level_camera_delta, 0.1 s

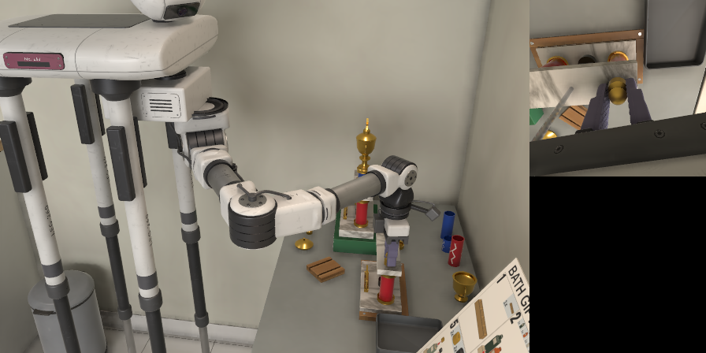R 282 703 990, 0 100 0, -4 0 -100, 22. Base. Camera 856, -1 44 90, 100 3 0

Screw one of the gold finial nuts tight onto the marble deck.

R498500500500554500491 B500500500
